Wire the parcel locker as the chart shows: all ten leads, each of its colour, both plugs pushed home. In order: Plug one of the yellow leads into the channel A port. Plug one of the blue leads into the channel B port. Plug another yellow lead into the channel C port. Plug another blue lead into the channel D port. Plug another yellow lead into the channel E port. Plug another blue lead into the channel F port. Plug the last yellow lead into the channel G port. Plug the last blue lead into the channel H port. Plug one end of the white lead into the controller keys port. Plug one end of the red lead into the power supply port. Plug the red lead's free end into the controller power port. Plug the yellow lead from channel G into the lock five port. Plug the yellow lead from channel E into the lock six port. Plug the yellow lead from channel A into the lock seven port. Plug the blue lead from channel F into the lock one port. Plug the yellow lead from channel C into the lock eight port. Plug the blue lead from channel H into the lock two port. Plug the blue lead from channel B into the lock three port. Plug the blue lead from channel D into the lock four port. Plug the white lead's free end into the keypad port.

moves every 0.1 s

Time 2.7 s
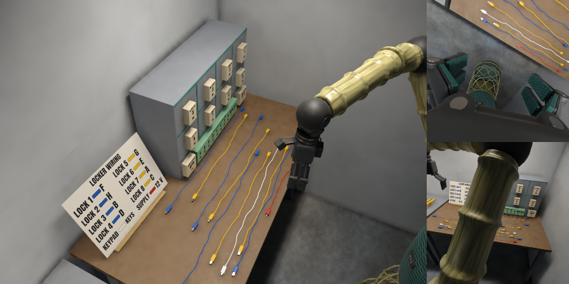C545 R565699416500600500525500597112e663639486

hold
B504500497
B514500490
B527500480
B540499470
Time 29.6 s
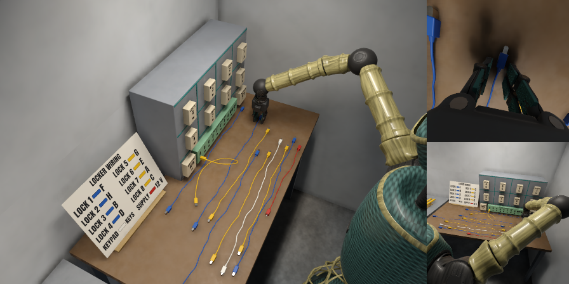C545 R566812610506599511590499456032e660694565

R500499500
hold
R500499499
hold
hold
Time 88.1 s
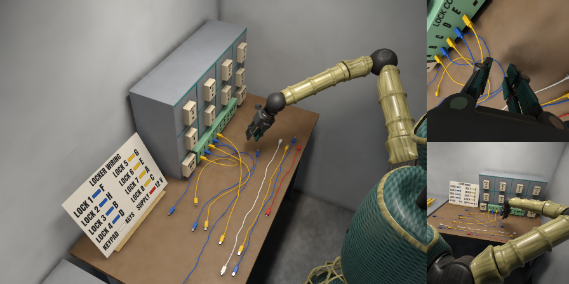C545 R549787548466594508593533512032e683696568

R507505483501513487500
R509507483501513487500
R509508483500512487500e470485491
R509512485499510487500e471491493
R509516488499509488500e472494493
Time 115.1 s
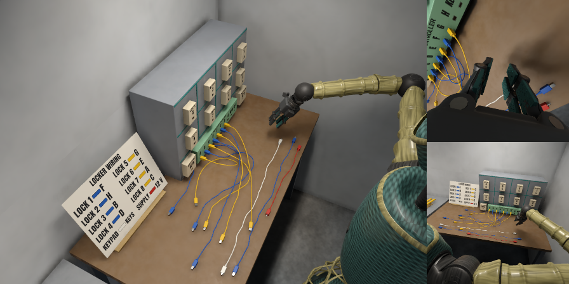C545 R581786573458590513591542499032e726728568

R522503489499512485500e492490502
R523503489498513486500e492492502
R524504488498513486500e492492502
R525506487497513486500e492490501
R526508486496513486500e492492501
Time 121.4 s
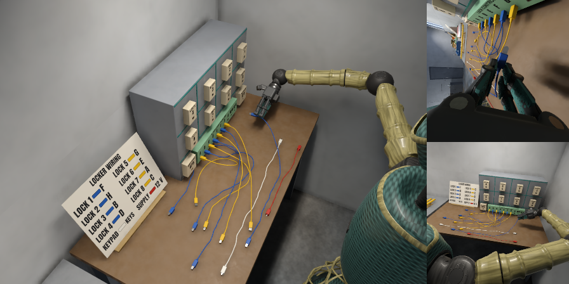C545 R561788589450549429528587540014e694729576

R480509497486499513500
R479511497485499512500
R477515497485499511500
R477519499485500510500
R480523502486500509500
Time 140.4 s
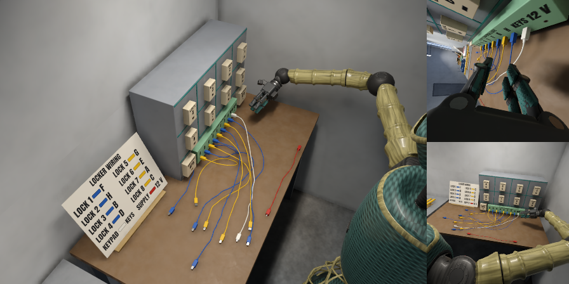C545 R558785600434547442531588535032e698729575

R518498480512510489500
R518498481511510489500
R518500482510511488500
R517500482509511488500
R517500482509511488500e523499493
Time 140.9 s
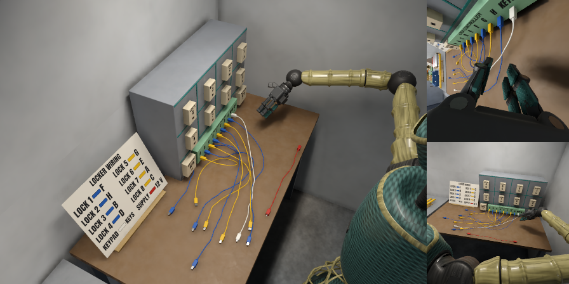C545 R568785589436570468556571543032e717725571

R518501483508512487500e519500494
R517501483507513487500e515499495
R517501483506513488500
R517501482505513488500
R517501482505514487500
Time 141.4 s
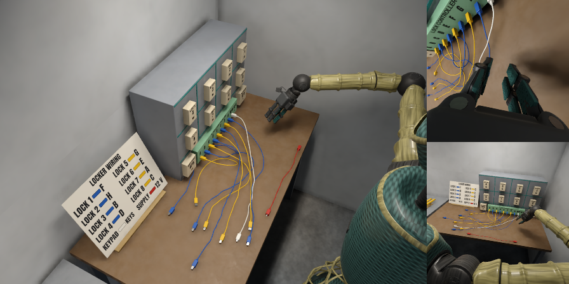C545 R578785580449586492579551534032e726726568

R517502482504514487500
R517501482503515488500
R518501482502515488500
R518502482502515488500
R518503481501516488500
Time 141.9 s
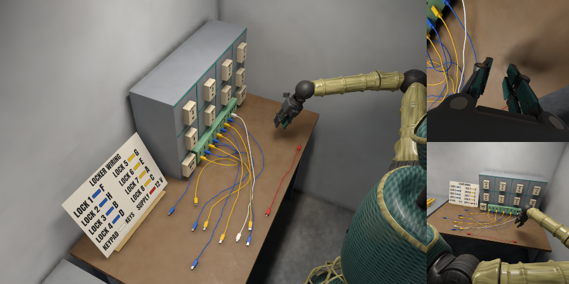C545 R588786571469594510595530511032e725721567

R519502480500516489500
R520502479499516489500
R520504479498516490500e492489500
R521505478498516490500e493494501
R522507477498517490500e494493501
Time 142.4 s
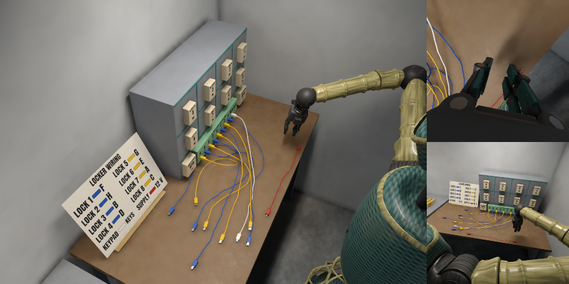C545 R599788560490598515597513481032e723716567

R521510478498516492500
R520513479497514493500
R516517483497512494500
R511521489498510495500
R507519493498506497500
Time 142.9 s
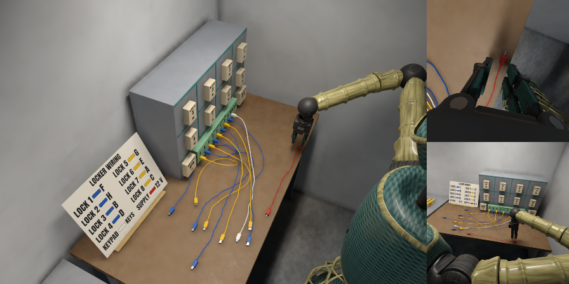C545 R608797550505599513590501456032e720714568

R504514495499503499500
R503507497
R501502499
hold
hold
hold
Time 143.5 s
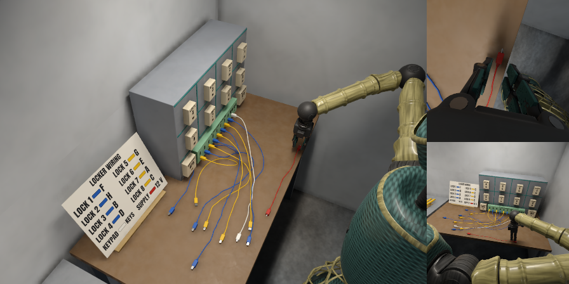C545 R609800549506599512589500454032e720715568

R499509499
R499519499
R499520500
R499516500
R500512500e495503501
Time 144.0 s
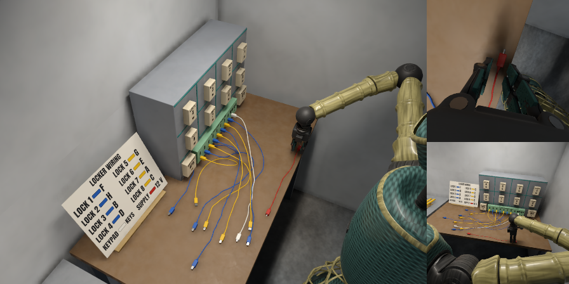C545 R609808549506599511589500454032e717715569

R500510499e496504501
R500506499e498503501
R500503500e498501500
Re499501500
hold
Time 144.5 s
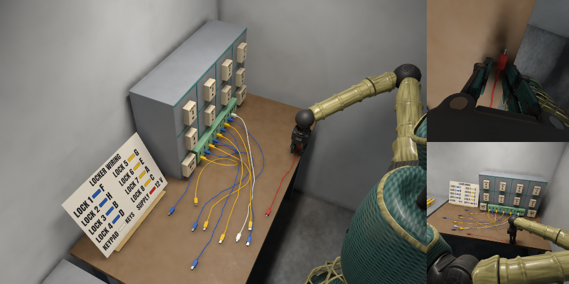C545 R609812549506599512589500454032e716716569

hold
R500500499500500499468
hold
hold
hold
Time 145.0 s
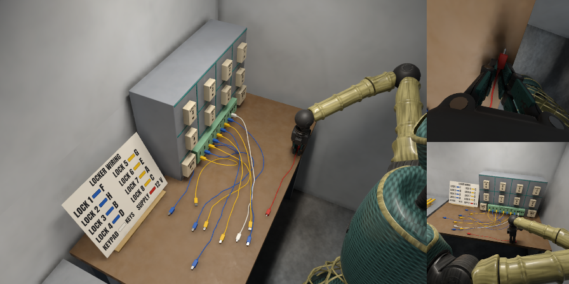C545 R609812549507599511589499454014e716715569

hold
hold
R500484500500499500500
R499469504500497500500
R496463516500493500500e511500496
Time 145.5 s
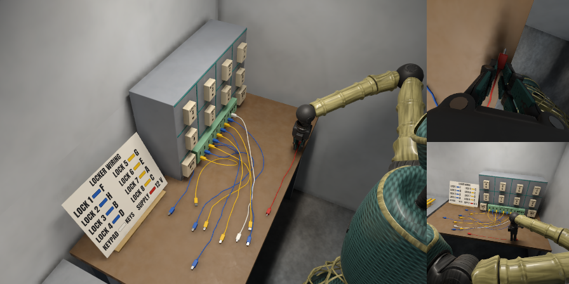C545 R609803551506599512590500457014e718715568

R492466529500490500500
R489475541500487500500
R489484546501484500500
R489489546501483500500
R488492545501483500500
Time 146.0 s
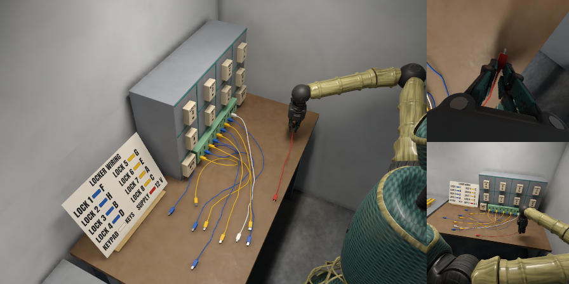C545 R603793574503599512599499484014e720714568

R488493544501482500500e492497502
R489494542501482500500
R490495541501482500500
R490496540501482501500
R490496539501482501500
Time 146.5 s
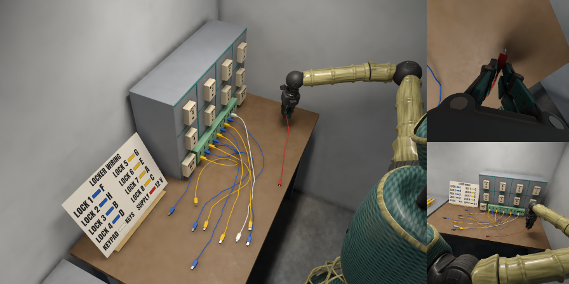C545 R597790597498599512598499518014e715711568

R490495539501482500500
R491495539501481500500e487498503
R490496538501481501500e487500503
R491496539501482501500e485498503
R492496540501482500500e483498503
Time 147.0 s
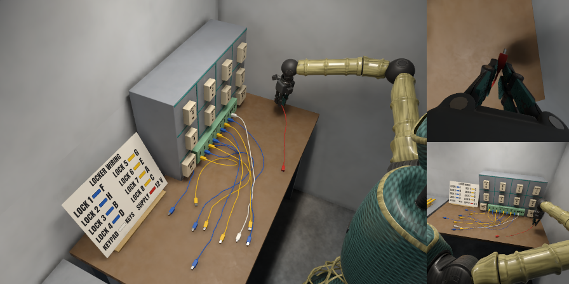C545 R592788619494599510586500551014e707709570

R492498540501482500500
R490501537501482501500
R481509522501482501500
R470518505502483500500
R462522492502483500500
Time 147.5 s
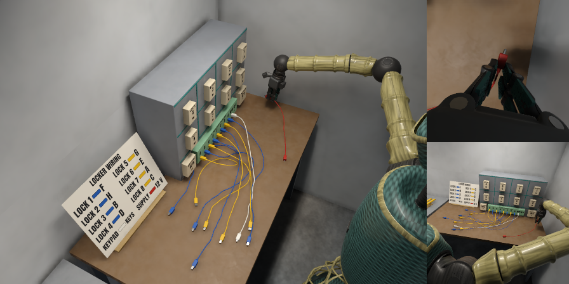C545 R582793632491599508564499577014e693708572

R459522486501484500500e466505503
R462518495500486501500
R467514509500489501500
R472508517500492501500
R478503518501495500500
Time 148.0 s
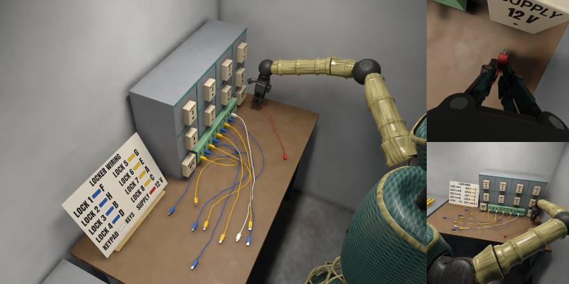C545 R564801634489599506545500589014e672711573

R482501514
R486500508
R491499502
hold
R500499499
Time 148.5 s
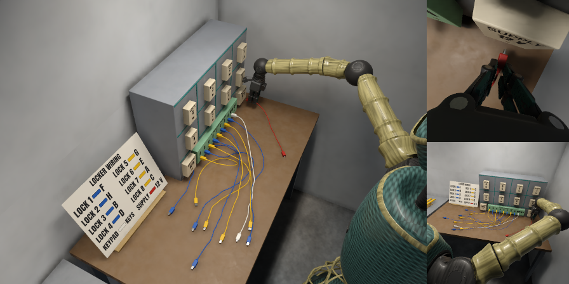C545 R559801638489599507545499589014e663712572

hold
hold
hold
hold
hold
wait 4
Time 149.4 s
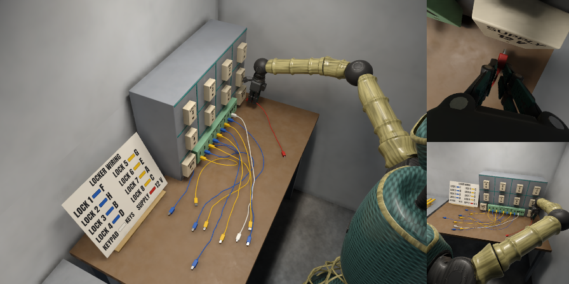C545 R559801638489599507545499589014e663712572

R495499501e497506501
R491500503500500501500e491506501
R491501504e489504500
R492499504
hold
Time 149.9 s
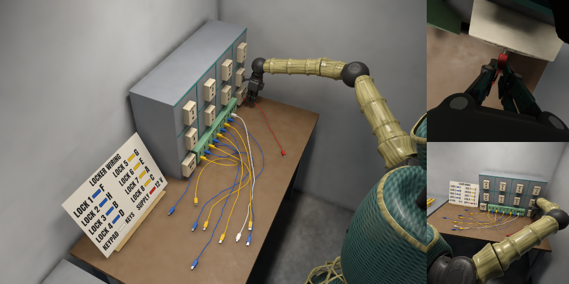C545 R555801639489599506545500589014e660714572

R497499501
hold
hold
R496499501
R494499502
R493499503
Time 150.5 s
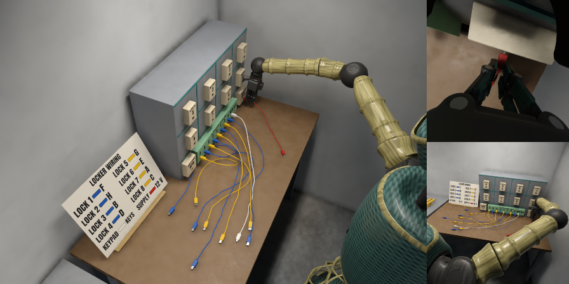C545 R555801640489599506545500589014e658715572

R492499503
R493499503
hold
hold
R497499500
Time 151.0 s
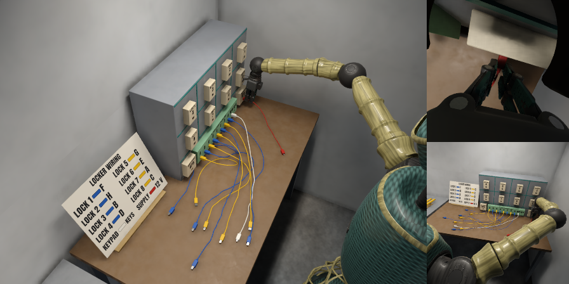C545 R554801640489599506545500589014e657715571

R500499499
R501499499
hold
hold
R499499498500500500518
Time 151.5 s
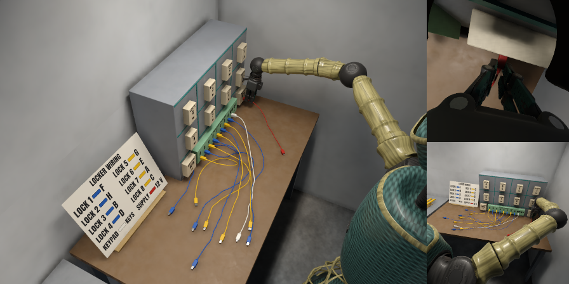C545 R554801640489599506545499589014e658715572

hold
hold
hold
R500499500
hold
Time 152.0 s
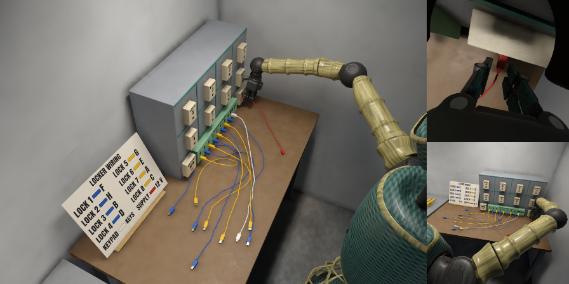C545 R554801640489599506545499589032e658715571

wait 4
R500498499
hold
hold
hold
R502489498
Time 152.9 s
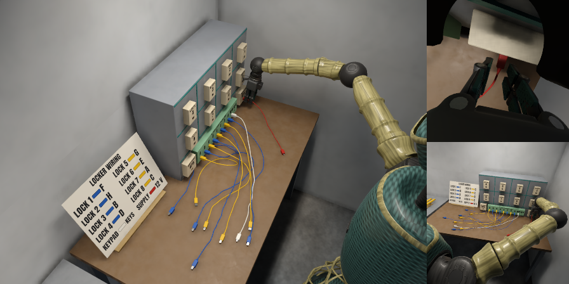C545 R554801640489599506545499589032e658714571

R506478496
R515470491500499500500
R523469485e536485500
R530477476502497501500e550489502
R533488466504495501500e559491500
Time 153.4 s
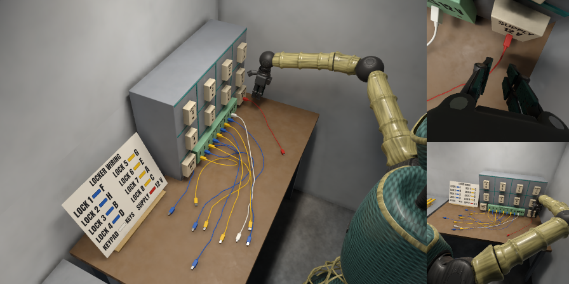C545 R565787632487599509542497591032e674707572

R531494458506493502500e558496499
R527495455507490502500e556501497
R525496456507488501500e551508497
R523496458507486501500
R520498461507485500500
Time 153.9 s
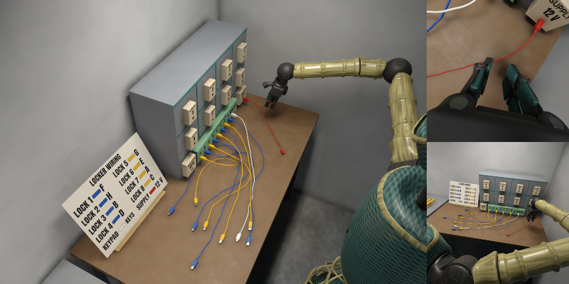C545 R579785609480596519522485596032e704709570

R517498463506484499500
R513499466504483497500
R511500470503483496500
R508500474501482496500
R505500477500482496500
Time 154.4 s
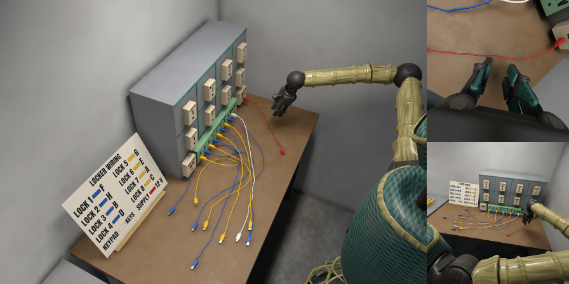C545 R586784593478596519489478597032e717714569

R503500479500482496500e503505500
R502500480499482495500e499504501
R501501483498483495500e496500501
R500502484498483495500e494497501
R498502485497482496500e493496501
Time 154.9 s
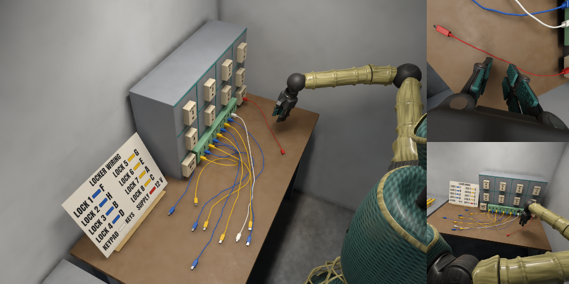C545 R587785583482598510456482588032e717715569

R498501485497482496500
R498501486497483496500
R498501487497483496500
R498502488497483496500
R498502487496483497500
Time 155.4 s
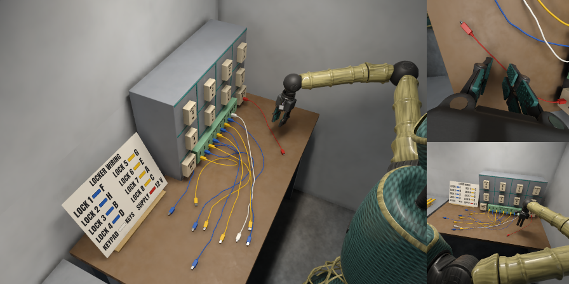C545 R586786576488599500428491569032e712712569

R498502487496482497500
R499502487497482498500
R499502486497482498500
R500503486497482498500
R500503485498483498500e494502502
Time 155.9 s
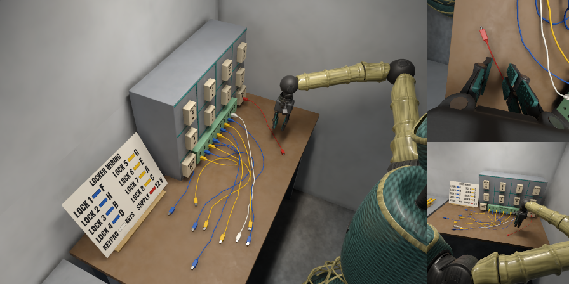C545 R585788569494599491409498541032e708710570

R501503485498483499500e496504502
R502504484498482499500
R503504484499482500500
R504505483500482500500
R505508483500482500500
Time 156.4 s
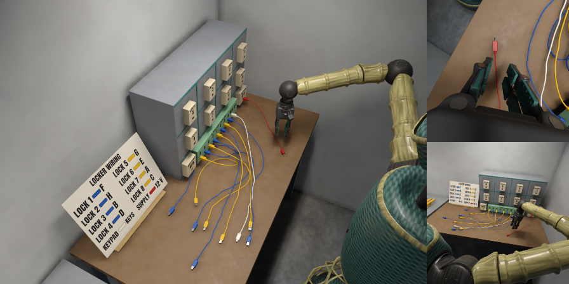C545 R587791560499599488400500507032e706711571

R504511485500484500500
R503513487500486500500
R503513490500488500500
R503513493499490500500
R502512495499493500500
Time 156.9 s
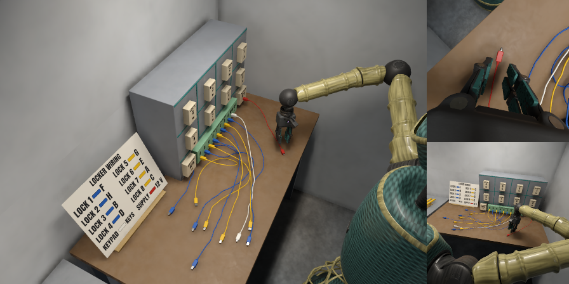C545 R589798555502599487401500484032e704712571

R501510496500497500500
R500506497
hold
hold
R500499500
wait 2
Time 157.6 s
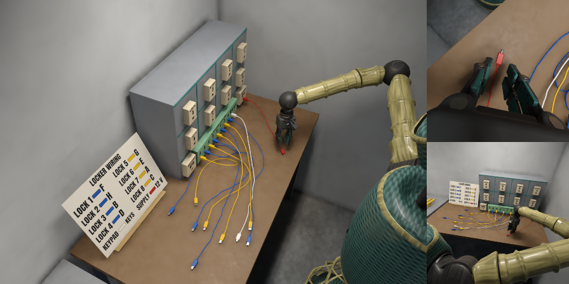C545 R589800554502599487402500482032e704712571

R500510500
R500519500500499499500e494505502
R500521500e495508503
R500517500e496505502
R500512500
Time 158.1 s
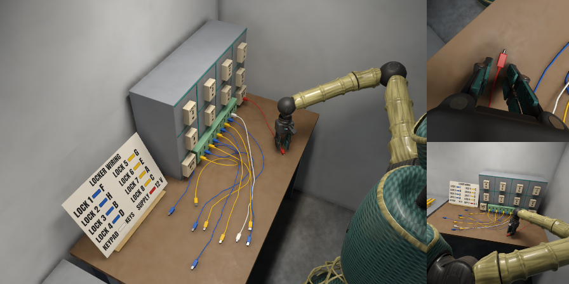C545 R589809554503599487402501481032e701714572

R500509499
R500506499
R500503500
hold
hold
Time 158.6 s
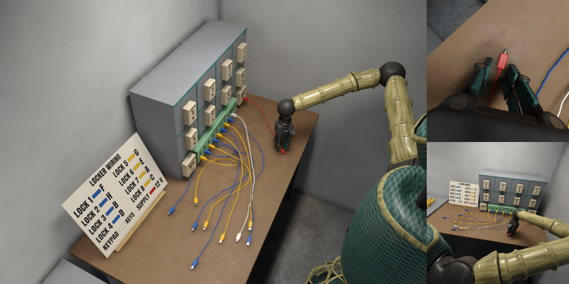C545 R589812554503599487402501481032e701715572

R500500499501500500468
R500500499
hold
hold
hold
hold
